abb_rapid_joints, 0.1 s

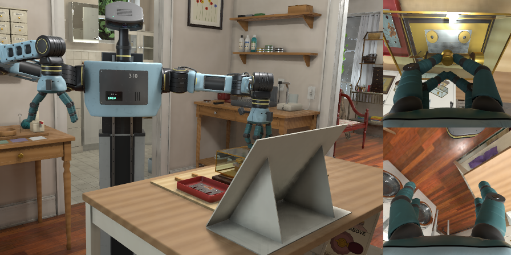R joints 113 57 -97 107 -74 98 144, 447 -234 241, 0 0 -100, 7 100 0, 112, tips 19 -66 131, 19 66 131, -19 66 131, -19 -66 131. L joints 82 71 -75 84 -93 95 135, 495 444 149, 2 -2 -100, -54 84 -3, 15, tips 19 16 130, 19 -15 130, -19 -5 127, -19 5 127. Torso joints 677. Base. Camera 1703 -63 435, -96 21 -18, 21 98 3
T_ROB_R: MoveAbsJ [113.2,56.6,-96.9,106.6,-74.2,98.2,144.4], vmax, fine, tool0;
T_ROB_R: g_MoveTo 111.7;
T_ROB_R: Set_thumb [18.6,-65.9,131.2];
T_ROB_R: Set_index [18.6,65.7,131.2];
T_ROB_R: Set_middle [-18.6,65.7,131.2];
T_ROB_R: Set_ring [-18.6,-65.7,131.2];
T_ROB_L: MoveAbsJ [81.7,70.9,-74.8,84.3,-92.8,95.3,135.3], vmax, fine, tool0;
T_ROB_L: g_MoveTo 15.1;
T_ROB_L: Set_thumb [18.9,16.1,130.1];
T_ROB_L: Set_index [18.6,-15.2,130.4];
T_ROB_L: Set_middle [-18.6,-5.1,126.9];
T_ROB_L: Set_ring [-18.6,5.3,126.8];
Set_torso [677.0];
Set_base [0.0,0.0,0.0];

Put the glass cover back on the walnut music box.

T_ROB_R: MoveAbsJ [113.2,56.7,-96.9,106.8,-74.2,98.2,144.4], vmax, fine, tool0;
T_ROB_L: MoveAbsJ [81.9,70.9,-74.8,84.5,-92.9,95.6,135.5], vmax, fine, tool0;
T_ROB_L: g_MoveTo 0.2;
T_ROB_L: Set_thumb [18.9,-3.1,122.0];
T_ROB_L: Set_index [16.6,15.8,112.5];
T_ROB_L: Set_middle [-18.6,14.0,115.8];
T_ROB_L: Set_ring [-18.6,-13.7,115.6];
